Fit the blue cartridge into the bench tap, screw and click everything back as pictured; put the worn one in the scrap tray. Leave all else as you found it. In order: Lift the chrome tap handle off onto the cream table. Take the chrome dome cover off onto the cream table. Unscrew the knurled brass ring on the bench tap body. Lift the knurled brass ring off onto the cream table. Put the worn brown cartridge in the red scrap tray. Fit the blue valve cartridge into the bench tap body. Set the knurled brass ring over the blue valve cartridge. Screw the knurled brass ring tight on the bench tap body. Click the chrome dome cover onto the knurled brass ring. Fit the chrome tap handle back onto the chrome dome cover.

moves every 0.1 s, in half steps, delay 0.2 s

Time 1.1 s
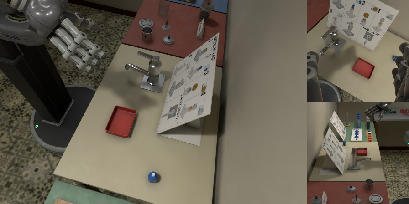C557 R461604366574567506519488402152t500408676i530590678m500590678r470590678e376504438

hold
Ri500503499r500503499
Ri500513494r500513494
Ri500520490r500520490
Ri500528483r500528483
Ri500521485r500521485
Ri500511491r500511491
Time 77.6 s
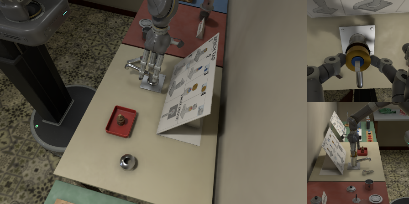C557 R514664406500600500445500416044t500465675i530595676m500532677r470599675e453544464

R500502500500604500500
R500502500500564500500
R500502500500522500500
hold
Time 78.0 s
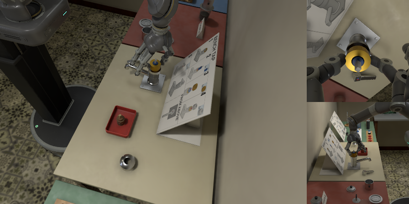C557 R514664406500600500402500481044t500465675i530595676m500532677r470599675e455552472

hold
R500500500t500519495i500499500m500472491r500499500
R500498500t500506499i500499500m500490498
Rt500499500i500501500m500501500r500501500
R500498500500490500500t500498500i500501500m500502500r500501500
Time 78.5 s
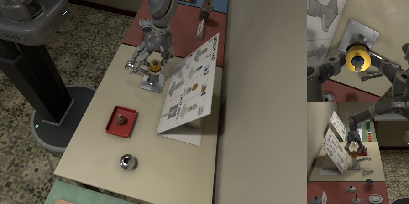C557 R514664406500600500401500485045t500465675i530594676m500533677r470598675e455552472

R500500500500450500500t500497500m500502500
R500500500500406500500t500496500m500503500
R499500498500388500500t500497500m500503500
R498498499502386501500i500502499r500501499e489458453
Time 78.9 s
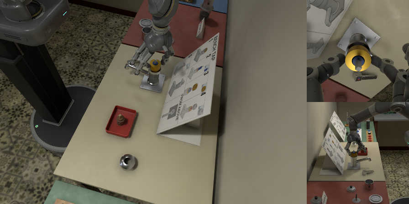C557 R515664406500600500414500449051t500462675i530596676m500536678r470599675e454547468

R499498502502384501500t500498500i500515492m500502500r500513492
R500500500500384500500i500520488m500502500r500519488
R501500498500386500500i500520487r500519487
R500498500500386500500t500498501i500513491
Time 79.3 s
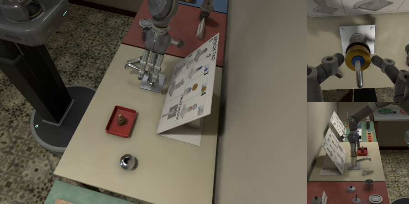C557 R514664406500600500498500400057t500459675i530611668m500539678r470614666e451538457

R500498500500386500500i500510492r500506494
R500500500500386500500r500505496
R500500500502386501500i500504496r500505496e492482456
R498500499502386501500
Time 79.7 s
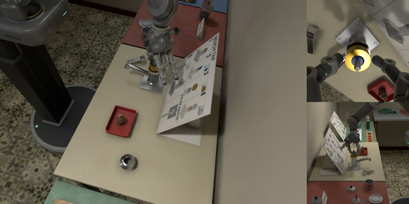C557 R515664406500600500576500436059t500458676i530623659m500540678r470620661e448532445

R500498500500386500500i500502498
R500498500500388500500i500503497
R500500500500388500500
R500500500500386500500i500505496
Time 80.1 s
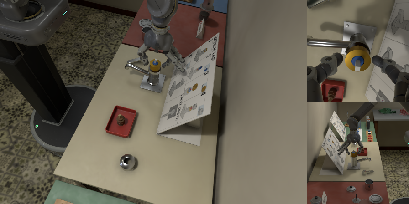C557 R515664406500600500600500508059t500457676i530621660m500540678r470625657e446529435

R500500500500386500500e494496463
R499500498500386500500i500503497
R498500499500386500500
R500500500500386500500
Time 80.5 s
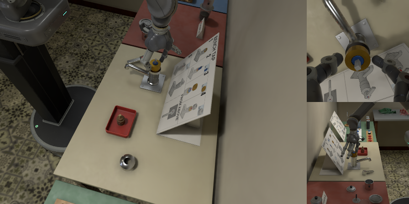C557 R514664406500600500556500583059t500457676i530625657m500540678r470625657e445527426

R500500500500386500500
R500500500499388502500t500504500m500497501e495502467
R500500500499398502500t500507500m500494501
R500500500500416500500t500507499i500498502m500490499r500498502
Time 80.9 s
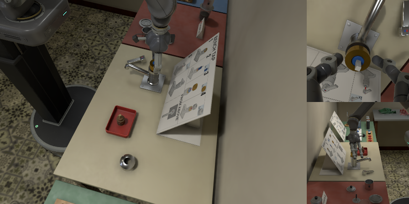C557 R514664406500600500471500596058t500458676i530625657m500539678r470625657e443527417

R501500498500452500500t500503500i500500501m500497500r500499500
Rt500505500
R500500500502500501500t500507499i500499501m500489498
R500500500502508501500t500517495i500496504m500473491r500499501
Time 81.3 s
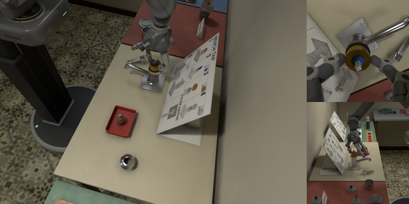C557 R515664406500600500435500576048t500464676i530624658m500535678r470620661e442527414

R500500500500548500500t500525491i500493506m500460483r500497502
R500500500500592500500t500523492i500491507m500463485r500494504
R500500500500610500500i500492506m500464486r500493505e507498541
R500500500500614500500t500522493i500492506m500466487r500496502
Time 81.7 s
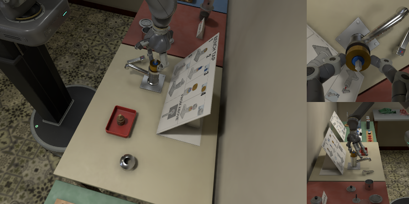C557 R514664406500600500478500597044t500466675i530616664m500532678r470611668e443527416

R500500500498614499500t500521494i500492505m500466488
R500500500498612499500i500492505m500467488r500502499
R500500500500612500500
R500500500500612500500t500520494i500493504m500468489
